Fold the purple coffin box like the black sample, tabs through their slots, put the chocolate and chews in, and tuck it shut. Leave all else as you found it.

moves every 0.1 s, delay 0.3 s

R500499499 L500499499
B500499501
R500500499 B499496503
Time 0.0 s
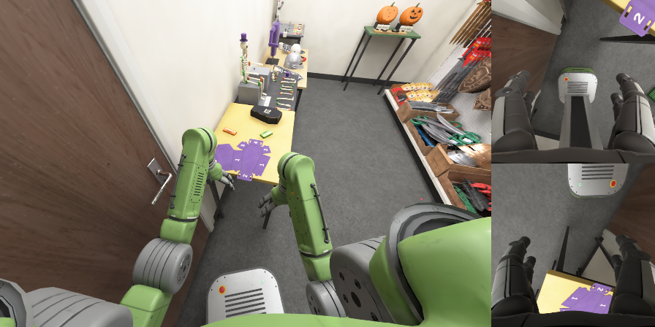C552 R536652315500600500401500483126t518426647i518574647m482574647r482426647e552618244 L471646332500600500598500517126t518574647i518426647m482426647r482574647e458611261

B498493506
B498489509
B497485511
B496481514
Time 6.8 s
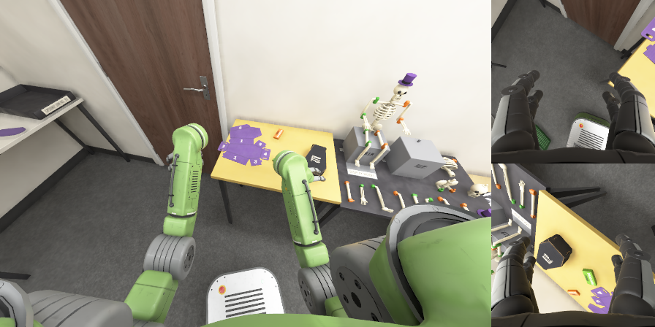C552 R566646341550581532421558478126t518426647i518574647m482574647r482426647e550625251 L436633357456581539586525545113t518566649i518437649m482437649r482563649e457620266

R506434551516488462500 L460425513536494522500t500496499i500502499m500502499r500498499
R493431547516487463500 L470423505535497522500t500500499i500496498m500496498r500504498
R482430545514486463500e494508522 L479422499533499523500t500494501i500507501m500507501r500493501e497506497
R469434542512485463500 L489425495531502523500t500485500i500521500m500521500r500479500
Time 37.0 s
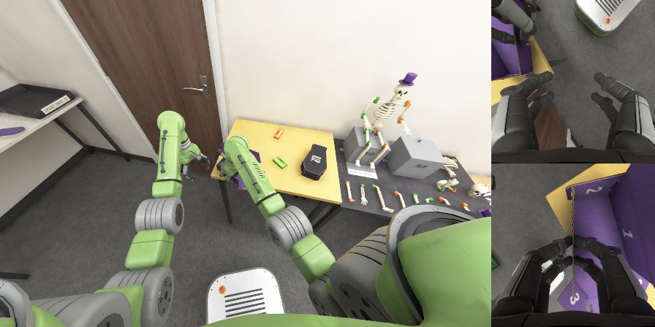C552 R483667361482597518569500573000t518494646i518507645m482506646r482494645e532616283 L448653356514598490435502424062t519539647i518461647m482461647r482539647e448610288

R502499509500527500500
R504499509500526500500
R505500509501526500500
R506500510501526500500
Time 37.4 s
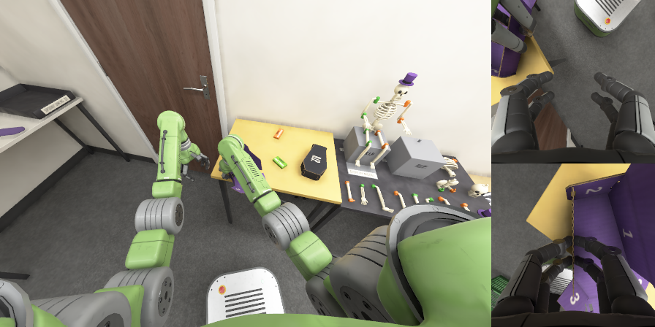C552 R483667365490597524592500540000t518494646i518507645m482506646r482494645e530614285 L448653356514598490435502424062t519539647i518461647m482461647r482539647e448610288

R506501509500525500500t500510495i500487494m500487494r500513494
R504501505500516500500t500503498i500495498m500495498r500505498
R502499502t500499500i500501500m500501500r500499500
R501499500500501500500t500499500i500501500m500501500r500499500
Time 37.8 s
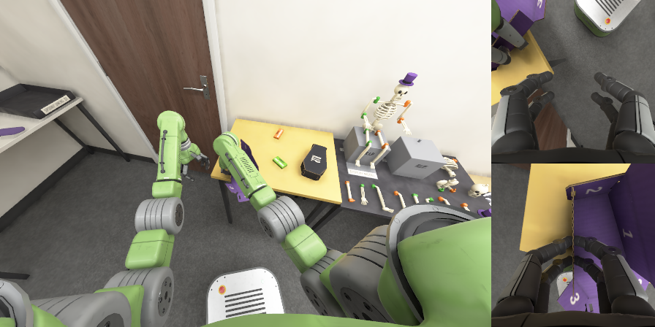C552 R485668370500597526600500502000t518494646i518507645m482506646r482494645e527611288 L448653356514598490435502424062t519539647i518461647m482461647r482539647e448610288

hold
R501499499500501500500
R501499500t500498500i500502500m500502500r500498500
Rt500490500i500509500m500509500r500491500
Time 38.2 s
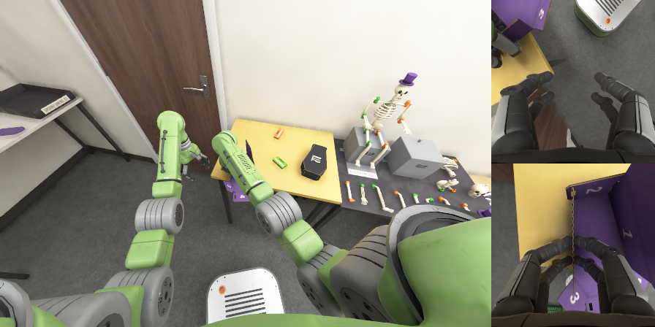C552 R486668372504597525599500487000t518492646i518509646m482508646r482492646e525610290 L448653356514598490435502424062t519539647i518461647m482461647r482539647e448610288

R501499500t500495500i500504500m500504500r500496500
R501499500501501500500t500493500i500507500m500507500r500493500
Rt500492500i500509500m500509500r500491500
Ri500508500
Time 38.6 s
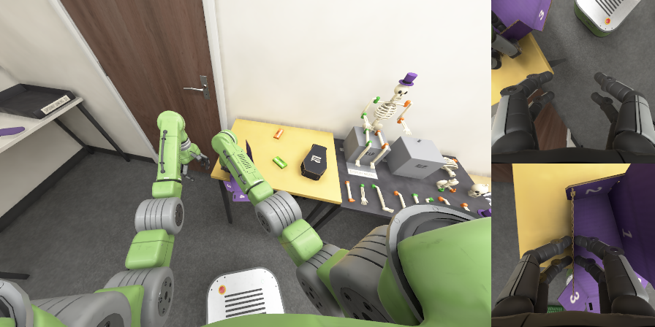C552 R486668372504597525599500486006t518489646i518511646m482510646r482489646e525609291 L448653356514598490435502424062t519539647i518461647m482461647r482539647e448610288

Rr500494501
hold
hold
R501486499t500497500i500503500m500503500r500497500
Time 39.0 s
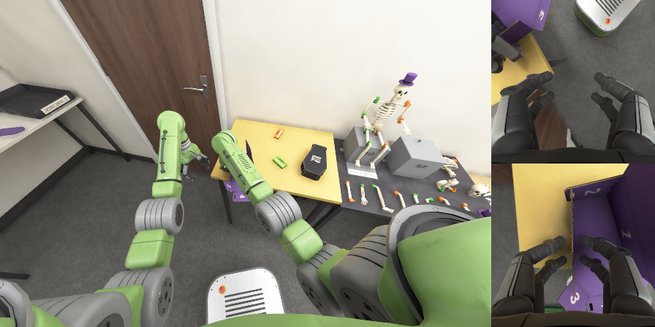C552 R486668372504596526599500485025t518479646i518521646m482520646r482480646e525610291 L448653356514598490435502424062t519539647i518461647m482461647r482539647e448610288

R501473499t500496501i500504501m500504501r500497500
R500468499t500495501i500505501m500505501r500495500e498490504
R500469496500499500500t500497500i500503500m500503500r500497500
R500465483504493501500t500494500i500506500m500506500r500494500
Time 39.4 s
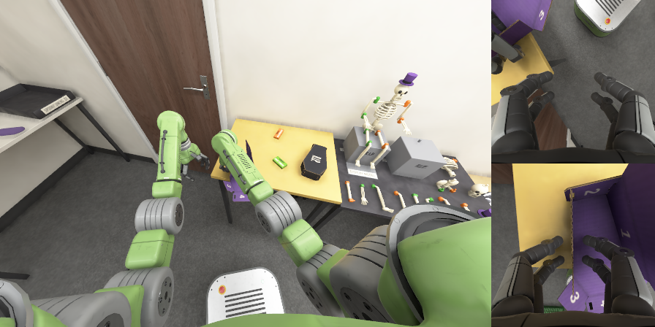C552 R486666372504596526599500485030t518477646i518523646m482523646r482477647e525609290 L448653356514598490435502424062t519539647i518461647m482461647r482539647e448610288

R500461469507487502500t500499500i500502500m500502500r500498500
R505455467508485503500t500494500i500506500m500506500r500494500
R511451472507486503500t500494500i500506500m500506500r500494500
R520451480505486502500m500506500
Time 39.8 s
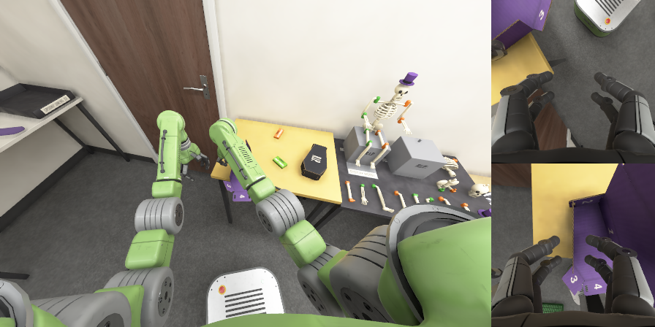C552 R486649368501595530600502492042t518470647i518529647m482529647r482471647e529606283 L448653356514598490435502424062t519539647i518461647m482461647r482539647e448610287

R530456487504486502500
R541469494503487502500
R551483500503487502500i500501500
R555498505502488502500
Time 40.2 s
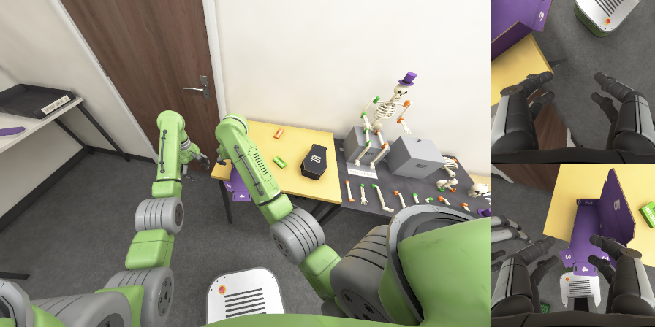C552 R492629358489591539599506514054t518465647i518534647m482535647r482465647e536606275 L448653356514598490435502424062t519539647i518461647m482461647r482539647e447610289

R555510508501490502500
R551520511501493502500
R549526512501494502500
R546531513501495501500
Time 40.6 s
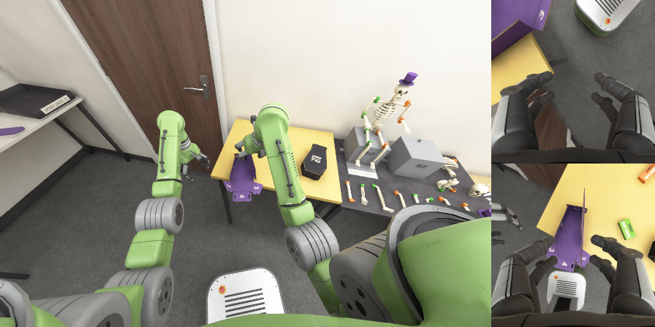C552 R510623358479589540595508531055t518464647i518535647m482535647r482465647e543610272 L448653356514598490435502424062t519539647i518461647m482461647r482539647e448610288

R541531512501495501500
R525519507
R508506501
L500499498
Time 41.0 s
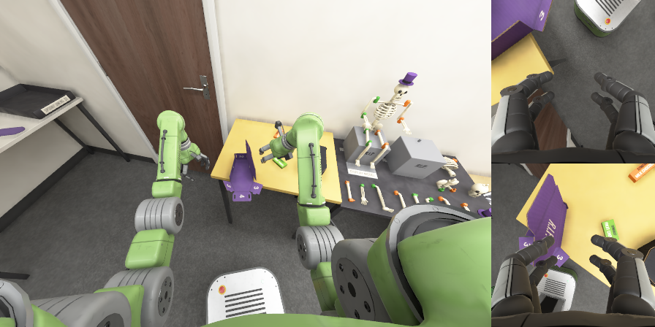C552 R531634364472588538591511541055t518464647i518535647m482535647r482465647e550615272 L448653356514598490435502424062t519539647i518461647m482461647r482539647e447610288

R499499498
hold
hold
hold
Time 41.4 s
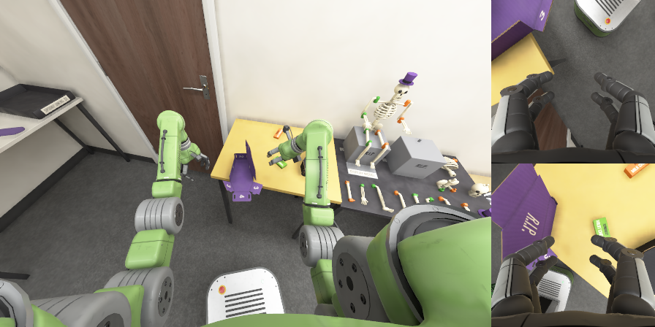C552 R538639366471588538590511543055t518464647i518535647m482535647r482465647e552617272 L448653356514598490435502424062t519539647i518461647m482461647r482539647e447610288

R499499500
hold
hold
hold
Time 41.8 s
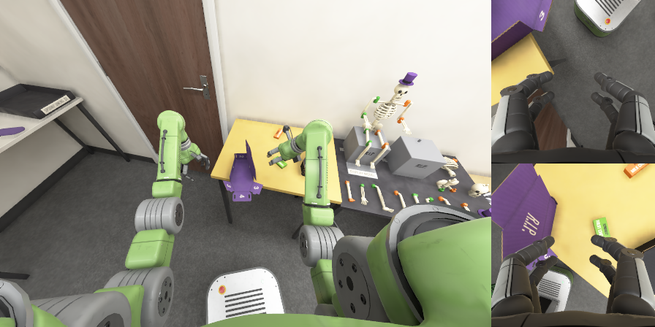C552 R538639366471588538590511543055t518464647i518535647m482535647r482465647e552617272 L448653356514598490435502424062t519539647i518461647m482461647r482539647e447610288

R500500499 B500501498
B499507490
B498515478
B497524465
B497531455
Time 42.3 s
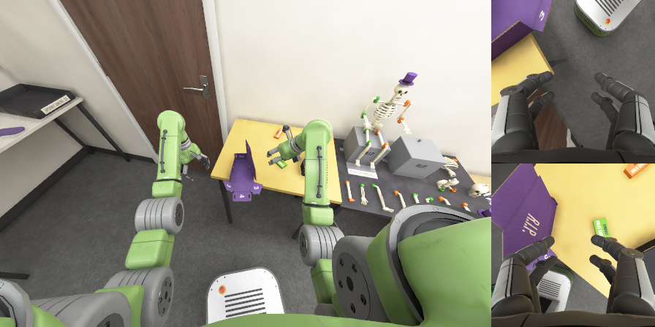C552 R537639366471588538590511543055t518464647i518535647m482535647r482465647e552617273 L448653356514598490435502424062t519539647i518461647m482461647r482539647e447610288

B496538446
B496544438
B496548431
B496551426
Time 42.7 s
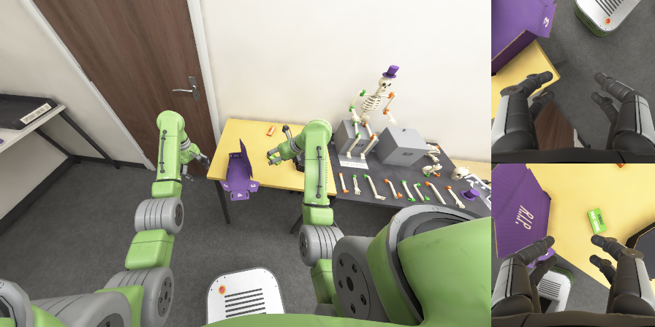C552 R537639366471588538590511543055t518464647i518535647m482535647r482465647e551617272 L447653356514598490435501424062t519539647i518461647m482461647r482539647e446610288

B496553423
B496553422
B496553423
B496551426
